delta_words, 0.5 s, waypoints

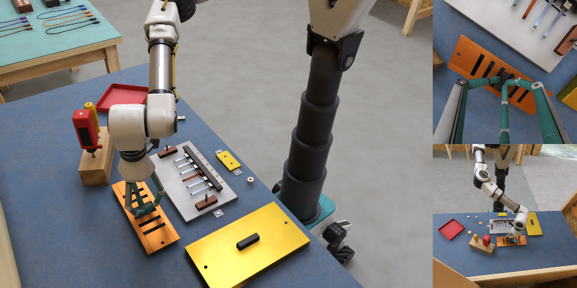R -190 776 614, -1 100 2, 56 2 -83, 7, tips 0 -19 199, 3 3 198, -7 3 198. Base. Camera 808, 0 67 75, 100 0 0

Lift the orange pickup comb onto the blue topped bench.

R left 2 down 17 tipnear 1 tipleft 1 close 7t500507498i496493497m504495497 B500500500
